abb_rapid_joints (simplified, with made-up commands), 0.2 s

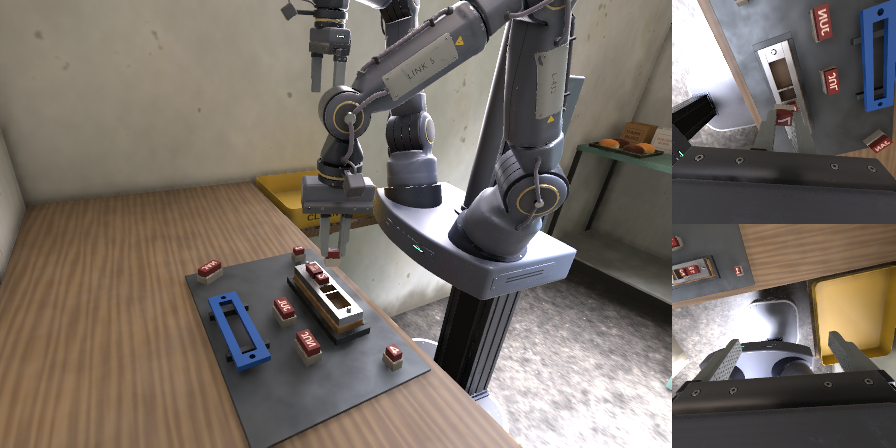R joints -31 5 1 92 -17 93 33, 351 -134 1202, 0 0 -100, 0 -100 0, 110. L joints -29 29 -24 103 -11 54 88, 448 165 984, 0 0 -100, 96 -28 0, 19. Torso joints 536. Camera 690 661 1295, -40 -81 -43, -91 41 7
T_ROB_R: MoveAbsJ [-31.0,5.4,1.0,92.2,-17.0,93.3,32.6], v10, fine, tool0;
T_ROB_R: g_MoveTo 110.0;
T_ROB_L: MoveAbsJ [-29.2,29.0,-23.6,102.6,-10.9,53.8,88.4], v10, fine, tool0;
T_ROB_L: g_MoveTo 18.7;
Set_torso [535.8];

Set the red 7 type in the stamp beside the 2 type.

T_ROB_L: MoveAbsJ [-30.1,32.0,-27.5,102.6,-7.7,50.7,101.6], v150, fine, tool0;
T_ROB_L: g_MoveTo 0.0;
